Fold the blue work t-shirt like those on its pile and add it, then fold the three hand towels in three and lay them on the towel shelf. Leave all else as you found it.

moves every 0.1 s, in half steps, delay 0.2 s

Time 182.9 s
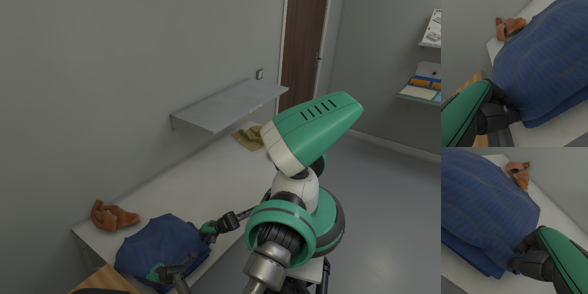C533 R480777485495600503417494556000t516550624i515569625m506546563r490543556l478542551e570738524 L438777437496600504573505432000t516449623i515434625m506455564r490458556l478458551e497708346

hold
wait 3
Rt501518492i503480494m500499500 Lt502483492i504521493r500499500
Rt500501498i502488497m500500502r500498503l501499503 L500498500t500500498i502511497m500500502r500502502l500501501
Rt499480501i501499500m500499505r500498507l501497505 Lt500515501i500499500m500501507r500502505l501502506
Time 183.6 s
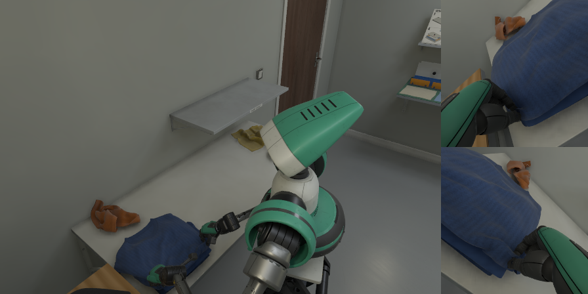C533 R480777485496600503417494556000t516550624i515569625m506545563r490543556l478542551e570738524 L438777436496600504573505432000t516449623i515434625m506455564r490457556l478458551e497708346

Rt500477501i501504501m500499506r500498506l501498507 Lt499526501i499494500m500501509r500502509l501503506
Rt499474499i500506501 Lt499529500i499491501m500501504l501501507
Rt500484499i500506501r500500502l500500504 Lt499518500m500500502
Rt499493499i499503500m500500502r500500502l500500502 Lt499507500i500498500m500500502r500500502l500500502
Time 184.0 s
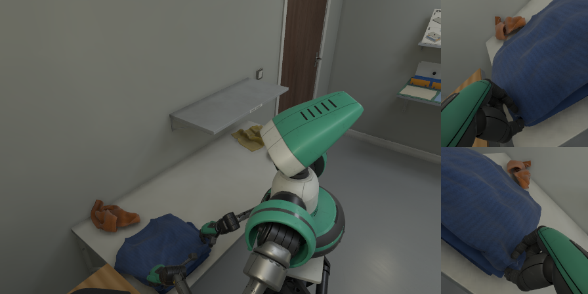C533 R480777485496600503417495556010t515532625i516570625m506544568r490541562l479539557e570738524 L438777436496600504573505432008t516467625i515432625m506456571r490460563l479461556e497708346

Rt500499500m500500502r500500502 Ll500500501
Rm500500502r500500502 Lt500499500m500500502
Rm500500502
Rm500500502r500499501 Lm500500501
R498498502m500500502 L500498502
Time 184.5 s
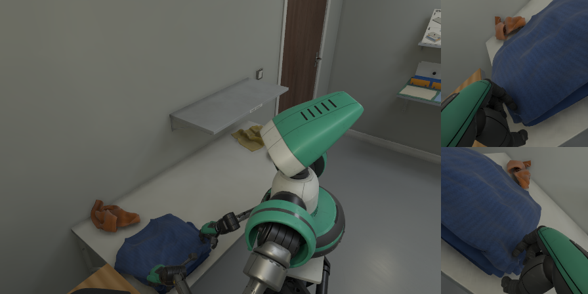C533 R480777485496600503417495556023t515521624i515573625m506544571r490541565l478539560e570738524 L438777436496600504573505432022t515479624i515428625m506456573r490460566l479461560e497708346

Ri500499500m500500502
L498498502
R500498500
Ri500499500 L498498500
R500498500i500499500 L500498500
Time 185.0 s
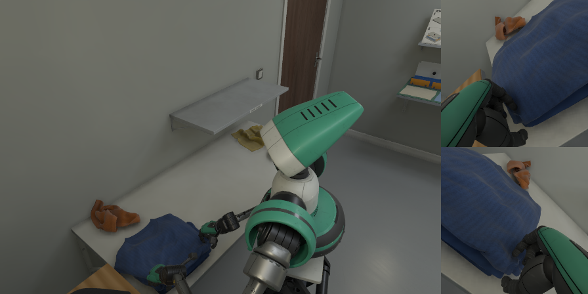C533 R480777485496600503417495556022t515521624i515573625m506543574r490540566l479539560e570738524 L438777437496600504573505432021t515479624i515428625m506457574r490460566l479461560e497708346

R500498502 L500498500
L500498500
R498498500
R498498500 L500498500
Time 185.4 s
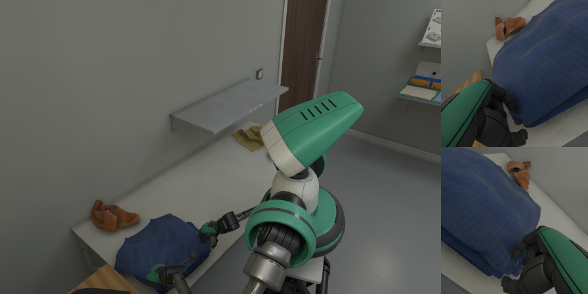C533 R480777486496600503417495556022t515521624i515572625m506543574r490540566l479539560e570738524 L438777437496600504573505432021t515479624i515428625m506457574r490460566l479461560e497708346

L500498500
hold
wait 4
R502480500 L498482500
R502460502 L498462498
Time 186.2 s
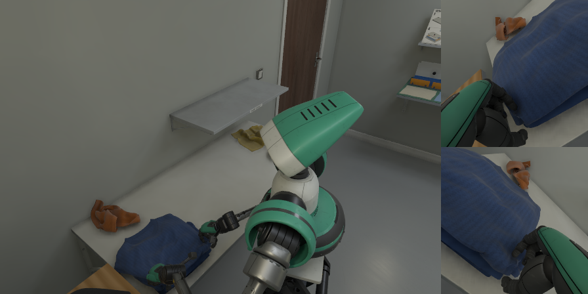C533 R480777486496600503417495556022t515521624i515572625m506544574r490540566l479539560e570738524 L438776437496600504573505432021t515479624i515428625m506457574r490460566l479461560e497707346

R500446504 L498448498
R501444508500498500500e487494511 L500444500
R503448512500492498500e492490523 L499440506500494500500
R506454520498484498500e501486532 L499442514498488498500
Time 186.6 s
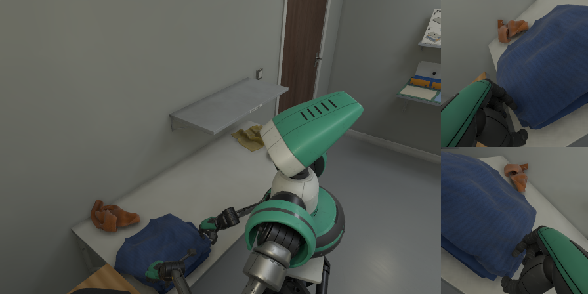C533 R480768486496600503417495556022t515521624i515572625m506544574r490540566l479539560e568738525 L437769436496600504573505432021t515479624i515428625m506457574r490460566l479461560e496704344

R511458533498478496500e514480547 L502444528498484496500
R516462549498474496500e524472562 L506444544498480496500
R518464563498470496500t500501500 L507444560498476496500e466526551
R520468570498468496500 L510446567496476496500
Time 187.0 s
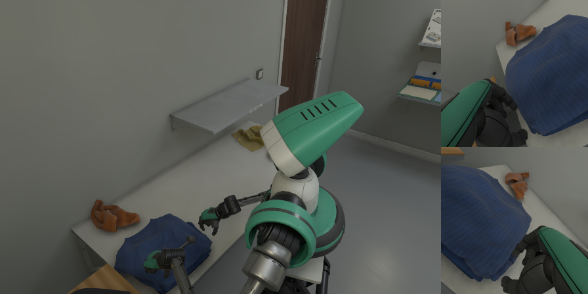C533 R482760490497600502412496547022t515521624i515572625m506544574r490540566l479539560e569735531 L438758439497600503578504438021t515479624i515428625m506457574r490460566l479461560e494703346

R520470572498468496500 L508444568496476496500
R518474571500468496500 L510448565498476498500
R514474569500468498500 L507448560498478498500
R512476567500468498500 L505450554498480500500
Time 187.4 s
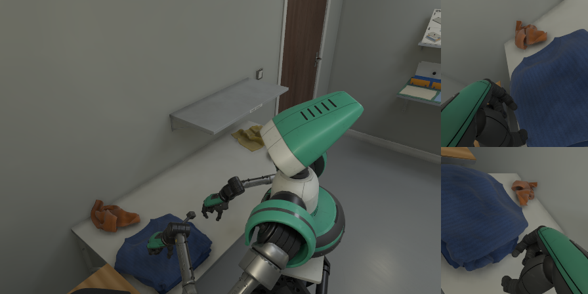C533 R486753504499600500404499527021t515522624i515572625m506544574r490540566l479539560e578725547 L439747452499600500588501452021t515479624i515428625m506457574r490460566l479461560e487709358

R510478565500468498500 L504452550500482500500
R508482566498470498500 L504454548500484500500
R506484564498472500500 L504458544500484500500
R503486560500474500500 L502460542500484500500
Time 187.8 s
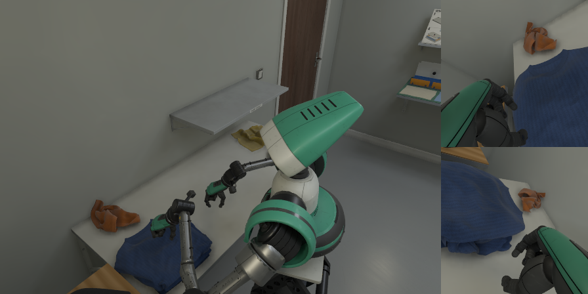C533 R488748518500600501400500503021t515522624i515572625m506544574r490540566l479539560e586708560 L441736463500600500594500466021t515479624i515428625m506457574r490460566l479461560e480712374

R503488556500476500500 L501466538500486500500
R502490550498478500500 L501470532500488500500
R502492542498482500500 L502476526500490500500
R501494534500486498500 L502480522500492500500
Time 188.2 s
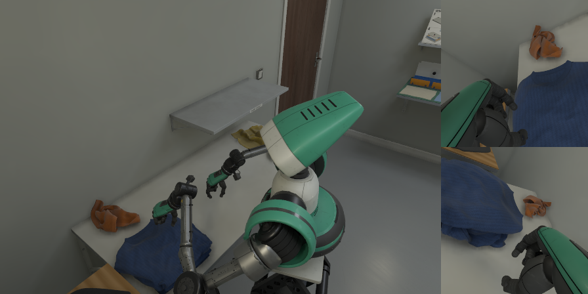C533 R489745531500600501401500484021t515522624i515572625m506544574r490540566l479539560e591690567 L441728472500600500597500477021t515479624i515428625m506457574r490460566l479461560e476711387

R500496520500492500500 L501488512
R499498508500496500500 L500494504500498502500
hold
hold
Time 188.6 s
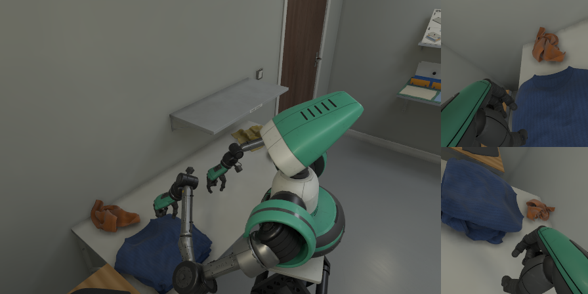C533 R489744538500600500403500474021t515522624i515572625m506544574r490540566l479539560e592681569 L442724477500600500598500482021t515479624i515428625m506457574r490460566l479461560e475710394

B500501499
B503504489
B506508472
B510512457
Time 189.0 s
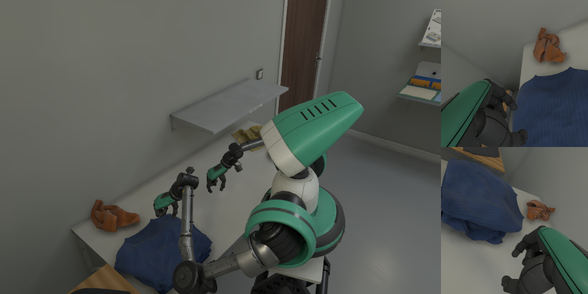C533 R489744538500600500404500474021t515522624i515572625m506544574r490540566l479539560e592681569 L442724477500600500599500483021t515479624i515428625m506457574r490460566l479461560e475710394

B510513454
B509511464
B504506481
R504500502
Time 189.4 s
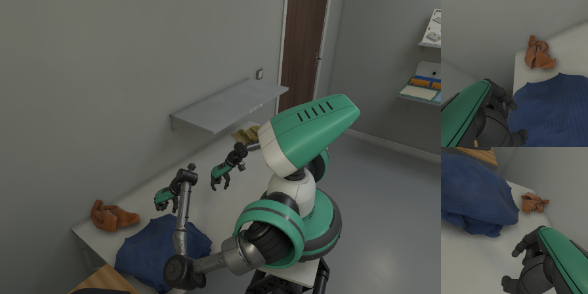C533 R495744542500600500401500484021t515522624i515572625m506544574r490540566l479539560e600681562 L441724486500600500596500473021t515479624i515428625m506457574r490460566l479461560e465710400

hold
hold
hold
hold
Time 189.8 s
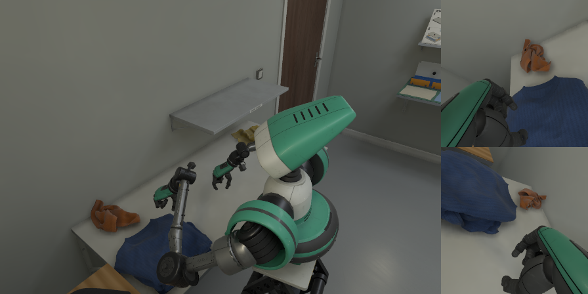C533 R497744543500600500401500487021t515522624i515572625m506544574r490540566l479539560e603681560 L441724489500600500595500469021t515479624i515428625m506457574r490460566l479461560e463710402

R482502496500504500500t500497500i500502500 L488506497500502500500t500502500i500498500
R467502495500510500500t500496500i500503500 L480512496500506500500t500503500i500497500
R453504492500514500500 L472518497500508500500
R443504491500514500500 L465522495500508500500
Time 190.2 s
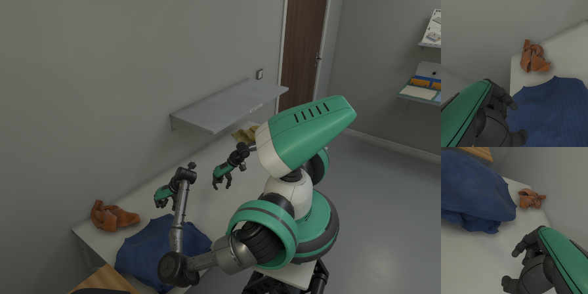C533 R495744543500600500401500488022t515522624i515573625m506544574r490540566l479539560e602684559 L440724489500600500595500469022t515479624i515427625m506456574r490460566l479461560e462710402

R433508488500516500500 L457528494500510500500
R426510484500518500500 L451532490500512500500
R422512483502520500500 L447536491502512500500
R418514483502522500500 L445538491502514500500
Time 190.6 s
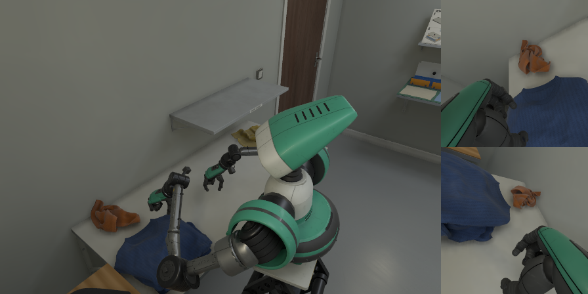C533 R484745541500600499400500498026t515518624i515575625m506544574r490540566l479539560e591703556 L433729488500600500593500463026t515481624i515425625m506456574r490460566l479461560e462710398

R416518481502522500500 L443542491500514500500
R416520481500522502500 L439544491500514500500
R414520482500524502500 L437546490502514500500
R416522481502524502500 L437548490502516500500
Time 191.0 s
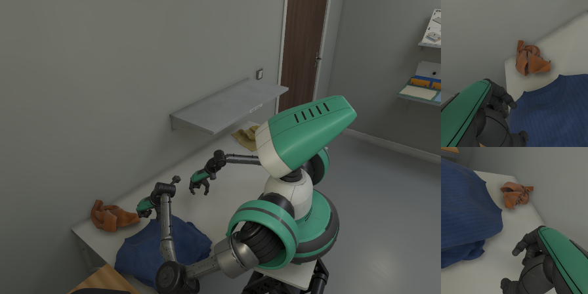C533 R467748537501600500401501513026t515518624i515575625m506544574r490540566l479539560e573716550 L422737486500600500589500454026t515481624i515425625m506456574r490460566l479461560e462710394

R418524481502524502500 L437548490502518502500
R422528483500522502500 L437548492500520502500
R426530484500520500500 L439548491500518502500
R432530484502520500500 L443548493502518500500
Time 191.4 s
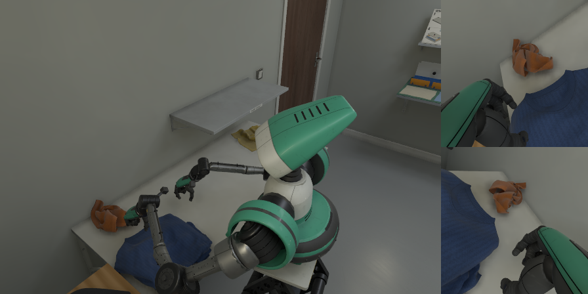C533 R447754533501600500405501531026t515518624i515575625m506544574r490540566l479539560e551721539 L407748484500600500582500442026t515481624i515425625m506456574r490460566l479461560e462710393

R438530485502518502500 L447544493502516500500
R447528487500516502500 L451540492500514502500
R457524492500514502500 L461534495500512502500
R465520493500512502500 L470526497500510502500
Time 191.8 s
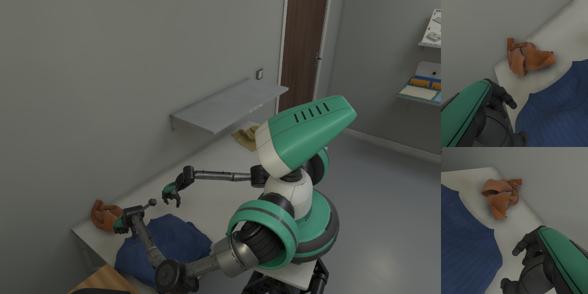C533 R434759530501600500409501542026t515518624i515575625m506544574r490540566l479539560e540721532 L396757482501600500575499434026t515481624i515425625m506456574r490460566l479461560e462709396

R482514496 L482514498
hold
L500500500
hold
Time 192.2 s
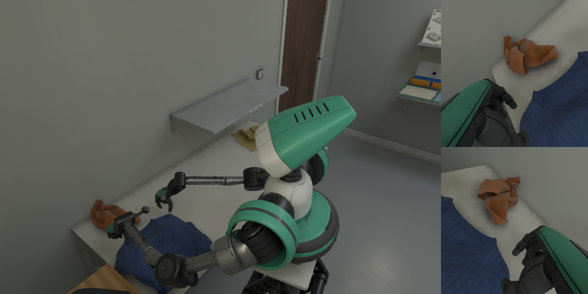C533 R426763528501600500413501549026t515518624i515575625m506544574r490540566l479539560e533720526 L389763481500600500570500429026t515481624i515425625m506456574r490460566l479461560e461708400

hold
hold
L502500502
hold
hold
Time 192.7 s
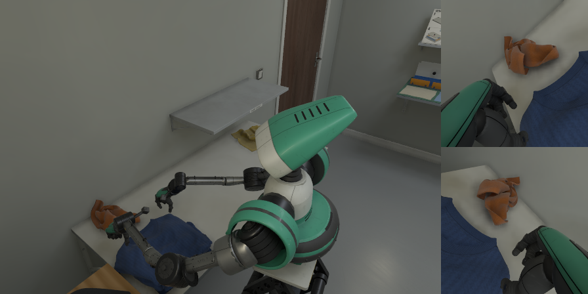C533 R427763528500600500413500549026t515518624i515575625m506544574r490540566l479539560e533720527 L389763481500600500570500429026t515481624i515425625m506456574r490460566l479461560e461708400

hold
R500506500500502500500 L502506500
R500514500 L502514500
R500520498500502500500 L500520500
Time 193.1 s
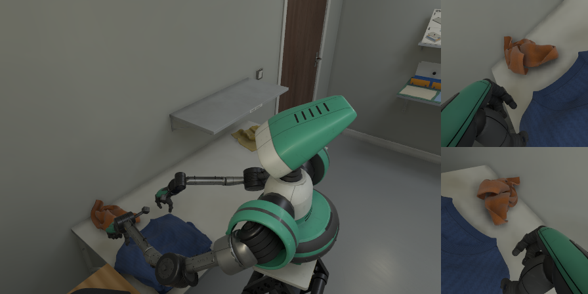C533 R427763528500600500413500550026t515518624i515575625m506544574r490540566l479539560e533720526 L390764482500600500570500429026t515481624i515425625m506456574r490460566l479461560e461708400

R500522498500502500500 L500522500
R502526498500504500500 L502526498
R502528498 L502528496
R502528498500504500500 L500528498
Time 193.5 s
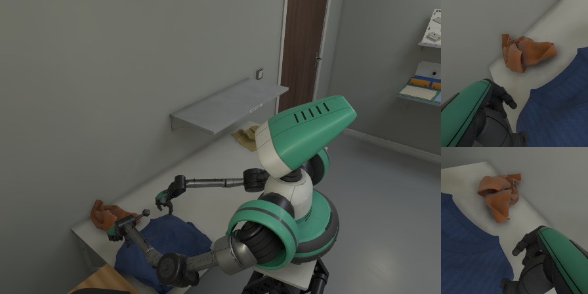C533 R427767528500600500414500551026t515518624i515575625m506544574r490540566l479539560e533720525 L390768482500600500570500429026t515481624i515425625m506456574r490460566l479461560e462709401

R500528498 L500528500
R502530498500504500500 L502528500
R502528498 L502528498
R502526498 L500526498
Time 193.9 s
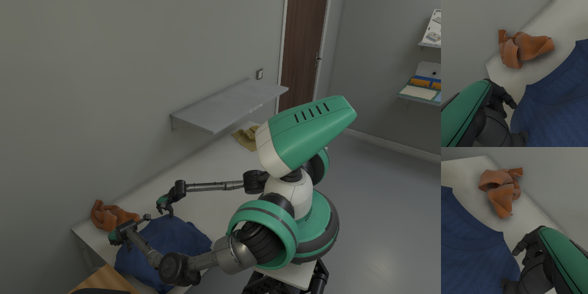C533 R427774528500600500415501553026t515518624i515575625m506544574r490540566l479539560e533722523 L390774481500600500570500429026t515481624i515425625m506456574r490460566l479461560e463710403

R500524498500502500500 L500524498
R500522498 L500520498
R500516498500502500500 L500518498
R502510500
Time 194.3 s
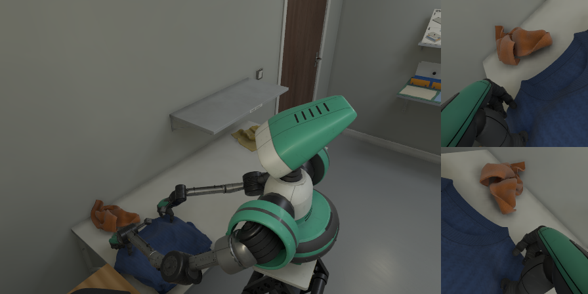C533 R427779527501600499416501555026t515518624i515575625m506544574r490540566l479539560e533722522 L390779481500600500570500429026t515481624i515425625m506456574r490460566l479461560e464712405

R500508500502502500500t501500501 L502512498
hold
hold
R500510502500500500500t501503500i500497500 Lt501497500i500503500
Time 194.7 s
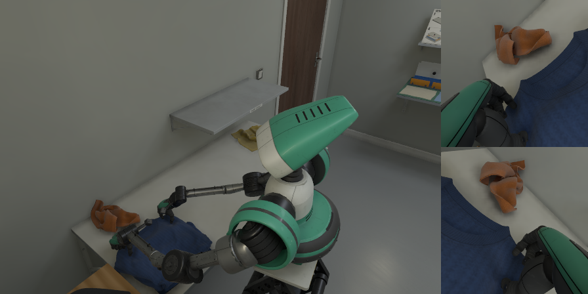C533 R427780527500600500417500556026t514519624i515575625m506544574r490540566l479539560e532722521 L390780481500600500570500429026t514481624i515425625m506456574r490460566l479461560e464712406

R502510500t501505500i500495500 Lt501495500i500505500
Ri500495500
Rt501505500i500495500 Li500505500
Rt501505500i500495500 Li500505500
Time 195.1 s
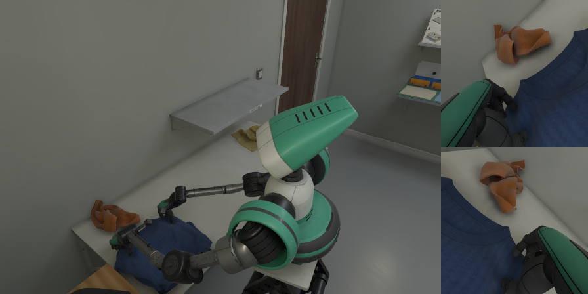C533 R427780527500600500417501556023t514520624i515572625m506544574r490540566l479539560e532722521 L390780481500600500570500429023t515480624i515428625m506456574r490460566l479461560e464712406

Ri500495500 Li500505500
Rt502506500i500495500 Lt501501500i500505500
Rt502501500i500494500 Li500505500
Ri500494500 Li500506500
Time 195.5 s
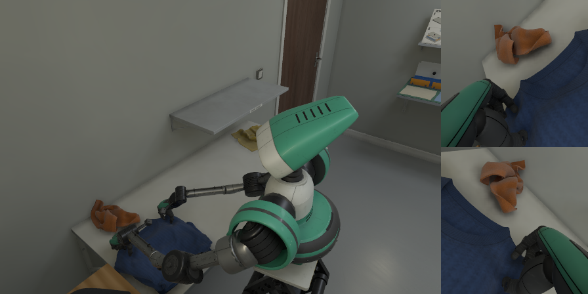C533 R427780526500600500417501556019t514521625i515566626m506544574r490540566l479539560e532722521 L390780481500600500570500429020t515480624i515434626m506456574r490460566l479461560e464712406

Ri500494500 Li500506500
Ri500494500 Li500506500
Ri501493500 Li501506500
Rt501502500i501493500 Li501507500
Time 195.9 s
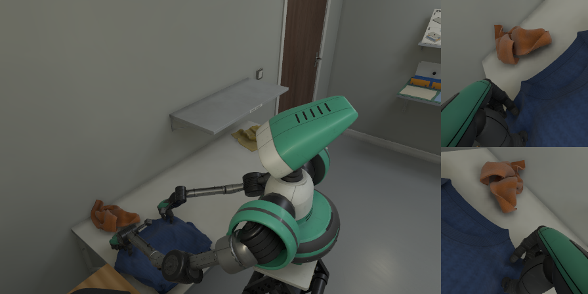C533 R427780527500600500417501556016t514520625i515560626m506544574r490540566l479539560e532722521 L390780481500600500570500429018t515481624i515440626m506456574r490460566l479461560e464712406

Ri501493499 Li501507499
Ri501492498 Li501508499
Rt501503500i500496499 Li501507498
Rt502511498i502491497m500500499r500501499l500500499
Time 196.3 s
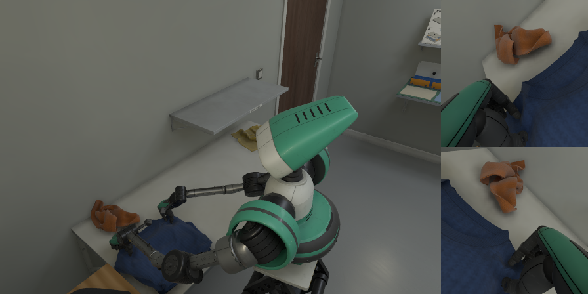C533 R427780527500600500417501556012t514521625i517552626m506544574r490540566l479539560e532722521 L390780481500600500570500429014t515481624i517448625m506456574r490460566l479461560e464712406

Rt503520496i503485494m500500497r500500497l501500497
Rt503525493i504480490
Rm500500497r500500497
Rt502521494i503484491m500500497r500500497l501500498
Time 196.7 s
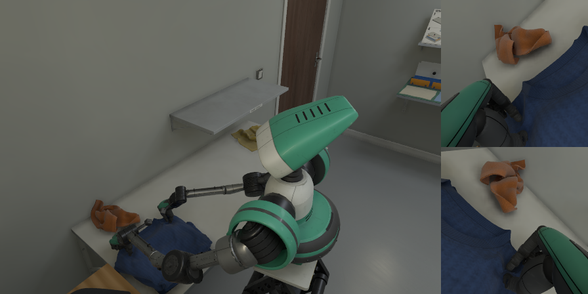C533 R427780527501600500417501556001t514528623i518543623m506544572r490540564l479539558e532722521 L390780481500600500570500429011t515481624i517452624m506456574r490460566l479461560e464712406

Ri503484492m500500497l500500498
Rm500500497r500500497l500500498
Rt502522494i503483491m500500497r500500497l500500498 Lt500492500
Rm500500497l500501498 Lt501484498i501509496m500500497r500500498l500500498
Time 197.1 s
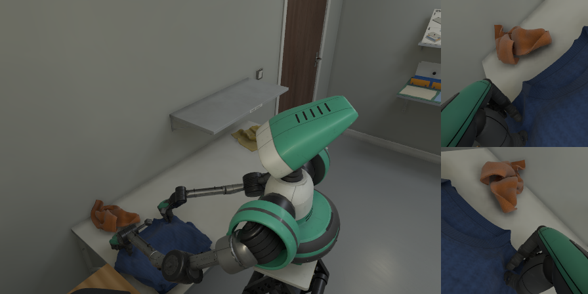C533 R427780527500600500417500556000t514529624i518543623m506544568r490540560l479539555e532723521 L390780481500600500570500429011t515480624i517452624m506456574r490460566l479461560e464712406

Rm500500497r500501498l500501498 Lt502476495i503516492r500500497l501500497
Rm500500497l500501498 Lt502476494i503517492m500500497
Rt503522493m500501498r500501499 L498510500i502511495m500500497r500500497l501499497
Rr500501499l500501499 Lt502483495i502510495m500500497r500500497
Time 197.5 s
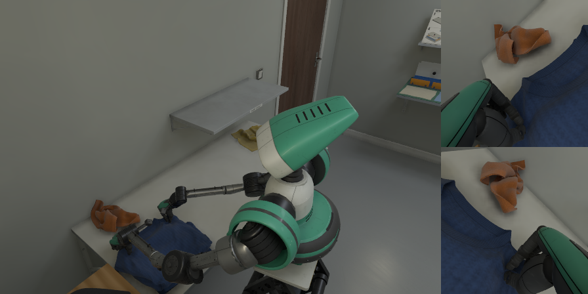C533 R427780526500600500417500556000t514530624i518544623m506544565r490540558l479540553e532723521 L390780481500600500570500429000t515470623i519461621m506456571r490460564l479461558e465712406

Rl500501499 Lt503480494i503512493m500500497l500500498
R500508502r499501499 L498508498i502511493m500500497r500500497l500500498
Rr499501499 Lt503479494m500500497l500500498
Rr499501499 Lm500500497r500499497l500499498
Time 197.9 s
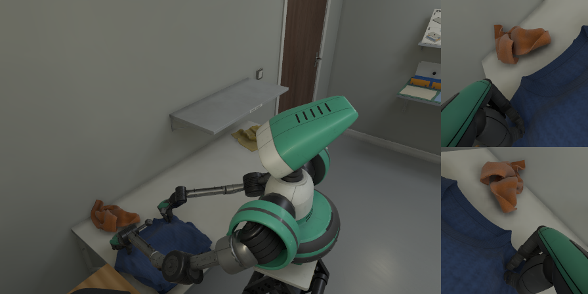C533 R427780526500600500417500556000t514530624i518544623m506545563r490541557l478541551e532723521 L390780481500600500570500429000t514470623i519462620m506456568r491460561l479460555e465712406

Rr500501499 L498510498m500500497l500499498
R500508502 L500510496t503479493m500499498
Lm500499498r499499499l500499499
R500508502 Ll500499499
